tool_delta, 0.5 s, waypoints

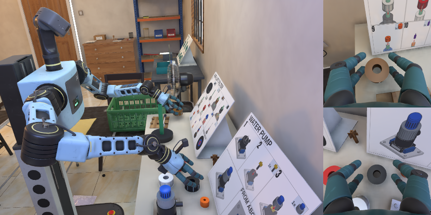R 70 587 730, 67 72 20, 29 0 -96, 67, tips 19 -42 131, 19 42 131, -19 42 131, -19 -42 131. L 60 592 1320, 80 56 -19, -23 0 -97, 47, tips 18 32 131, 19 -32 131, -19 -34 131, -19 34 131. Base. Camera 1451, -3 40 92, 100 7 0

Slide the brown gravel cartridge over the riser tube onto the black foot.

R500500500500500500501t500500500i500500500m500500500r500500500 L510503495500501501500t500500500i500500500m500505499r500495500 B500500500
